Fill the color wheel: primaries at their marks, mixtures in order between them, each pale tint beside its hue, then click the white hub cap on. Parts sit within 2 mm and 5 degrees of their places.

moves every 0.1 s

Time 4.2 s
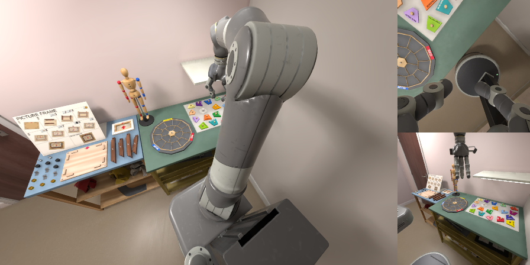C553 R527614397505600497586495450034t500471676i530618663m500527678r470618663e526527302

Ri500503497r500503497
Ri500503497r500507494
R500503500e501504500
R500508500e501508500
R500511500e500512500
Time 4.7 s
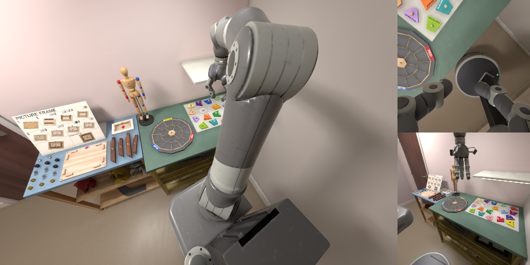C553 R527614397505600497586495450034t500471676i530615665m500527678r470623658e526527302

R500514500i500506495e500515500
R500517500e500518499
R500521500e500520500
R500524500i500505496e500520500
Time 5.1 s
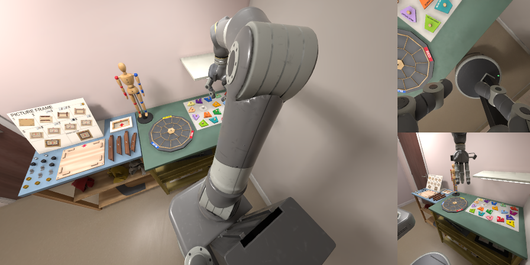C553 R527614397505600497586495450034t500471676i530618663m500527678r470624657e526527302

R500525500i500505496e500520501
R500522499i500505496e500520500
R500520499i500505496e500520499
R500519500e500520500
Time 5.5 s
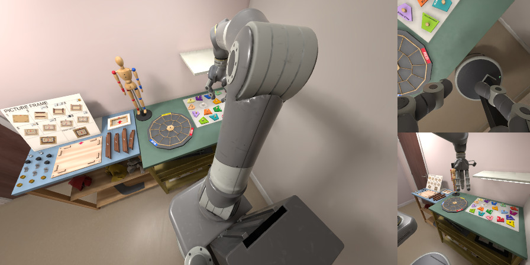C553 R527615397505600497586495450034t500471676i530623659m500527678r470624657e526527302

R500520500e500520500
R500521500e500520500
R500519500i500502498e500520500
R500519500e500520500
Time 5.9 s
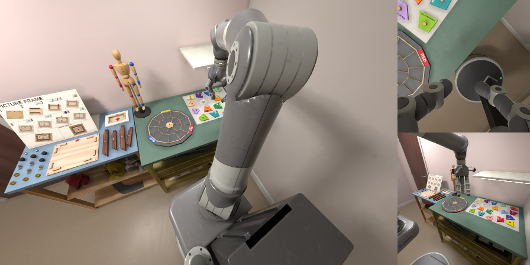C553 R527616397505600497586495450034t500471676i530623659m500527678r470624657e526529302

R500519500e500520500
R500519500e500520500
R500520500e500520500
R500520500i500503497e500520500
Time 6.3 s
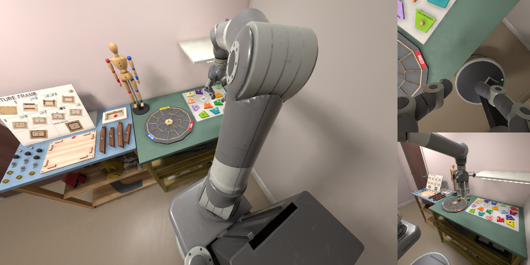C553 R527615397505600497586495450034t500471676i530623659m500527678r470624657e526529302

R500519500e500520500
R500520500e500520500
R500520500e500520500
R500520500e500520500
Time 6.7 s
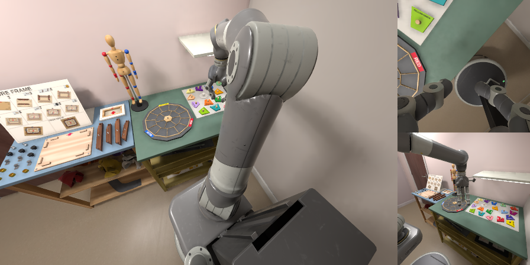C553 R527615397505600497586495450034t500471676i530622659m500527678r470624657e526527302

R500519500e500520499
R500520500e500520500
R500519500e500520500
R499520500e500520500
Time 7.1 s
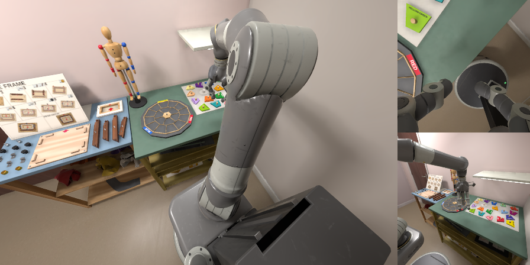C553 R527615397505600497586495450034t500471676i530622659m500527678r470624657e526527302

R500521500e500520500
R500519500e500520499
R500520500e500520499
R500520500e499520500
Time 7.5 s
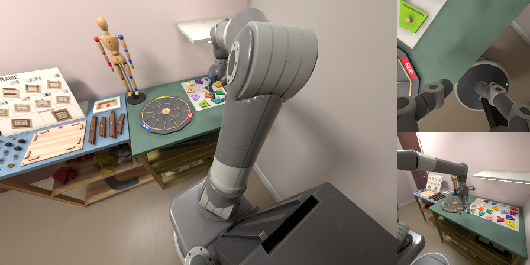C553 R527615397505600497586495450034t500471676i530622659m500527678r470624657e526527302

R500521500e500520500
R500520500e500520499
R500519499e500520499
R500519500e500520499
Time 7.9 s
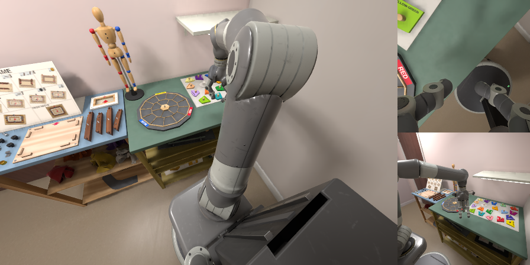C553 R527615397505600497586495450034t500471676i530622659m500527678r470624657e526527302

R500520500e500520500
R500519500e500520500
R500517500e500520499
R500514500e499520499
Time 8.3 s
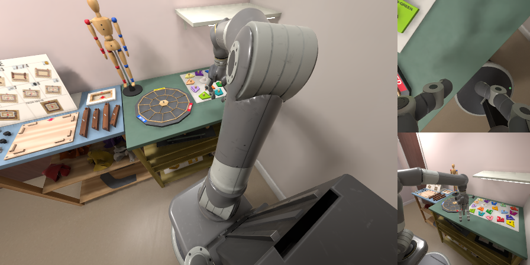C553 R527615397505600497586495450034t500471676i530622659m500527678r470624657e526527302

R500511500e499515499
R500507500e500508500
R500504500e501503500
R500502500
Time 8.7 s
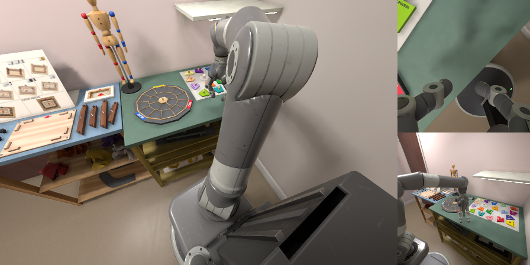C553 R527613397505600497586495450034t500471676i530622659m500527678r470624657e526527302

hold
hold
hold
B500500496
B500500487
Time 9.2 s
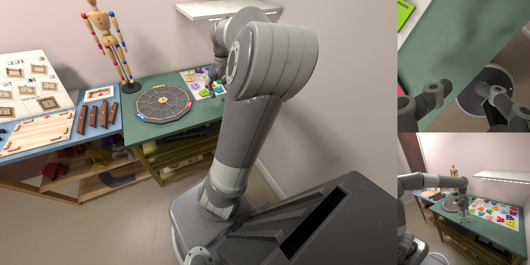C553 R527613397505600497586495450034t500471676i530622659m500527678r470624657e526527302

B500500476
R501500500 B500500464
B500500454
R501500500 B500500445
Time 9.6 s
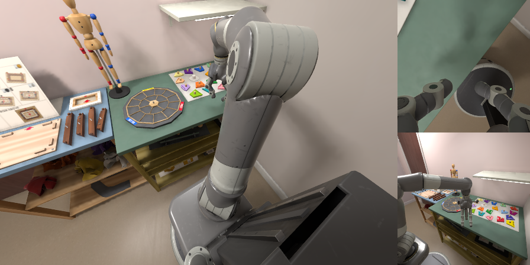C553 R527613397505600497586495450034t500471676i530622659m500527678r470624657e526527302

R501500500 B500500439
R501500500 B500500432
B500500427
B500500425
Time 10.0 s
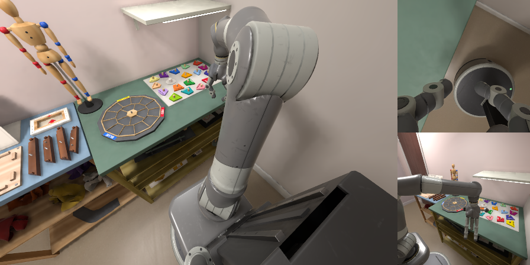C553 R527613397505600497586495450034t500471676i530622659m500527678r470624657e526527302

B500500424
B500500425
B500500428
B500500432
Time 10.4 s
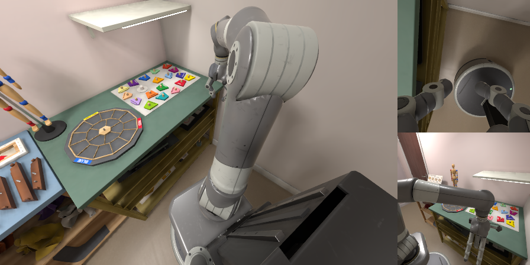C553 R527613397504600497586495450034t500471676i530622659m500527678r470624657e526527302

B500500438
B500500445
B500500454
B500500464
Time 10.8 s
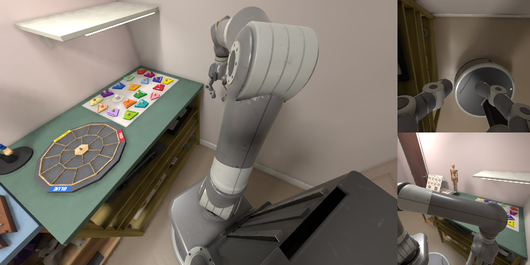C553 R527613397504600497586495450034t500471676i530622659m500527678r470624657e526527302

R499500500 B500500475
B500500487
R498500500 B503500496
B514500500
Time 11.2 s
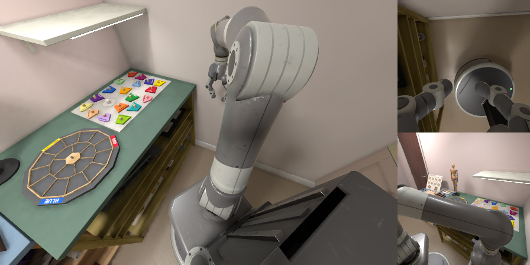C552 R527613397504600497586495450034t500471676i530622659m500527678r470624657e526527302

B529500501
B542500500
R500501501 B551500500
B554500499
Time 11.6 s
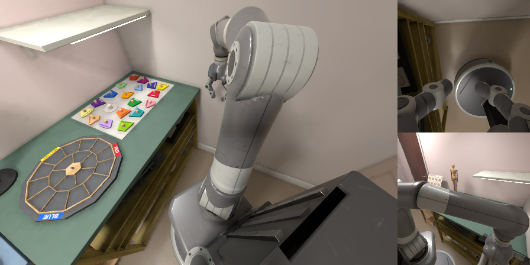C553 R527613397504600497586495450034t500471676i530622659m500527678r470624657e526527302

B553500499
B546500499
B534500500
B519500500
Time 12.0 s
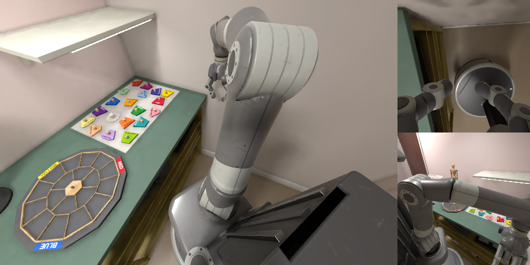C553 R527614397505600497586494450034t500471676i530622659m500527678r470624657e527527301

B506500503
B500500511
B499500524
R498500500 B499500538
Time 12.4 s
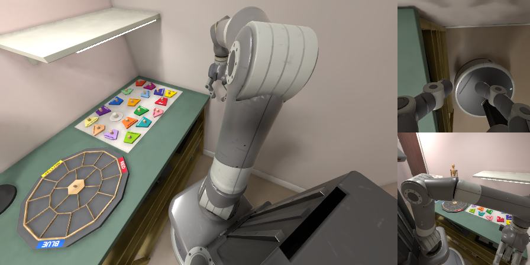C553 R527613397504600497586495450034t500471676i530622659m500527678r470624657e526527302

B500500550
B500500559
B500500566
R499500500 B500500571
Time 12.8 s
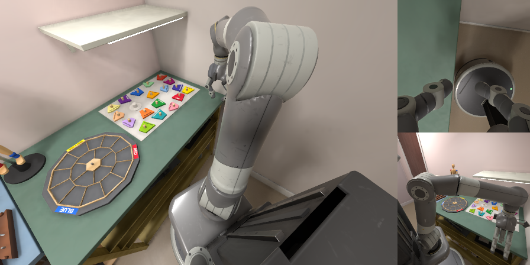C553 R527613397504600497586495450034t500471676i530622659m500527678r470624657e526527302

R499500500 B500500573
B500500573
B500500570
B500500565
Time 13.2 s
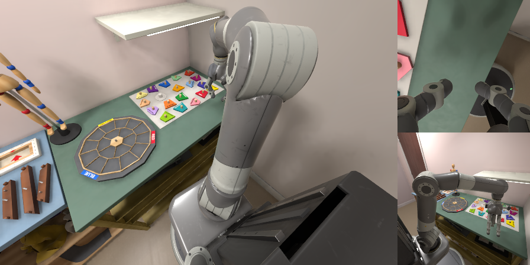C553 R526613397505600497586495450034t500471676i530622659m500527678r470624657e526527302

B500500557
B500500547
R501500500 B500500536
B500500523
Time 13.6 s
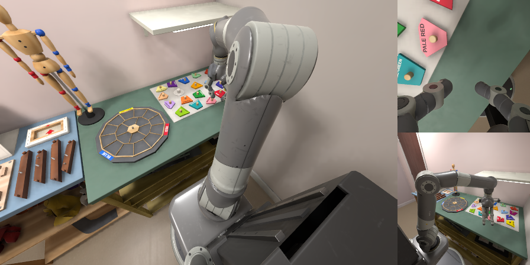C553 R526613397505600497586494450034t500471676i530622659m500527678r470624657e526527302

R501500500 B500500509
R502500500
hold
hold
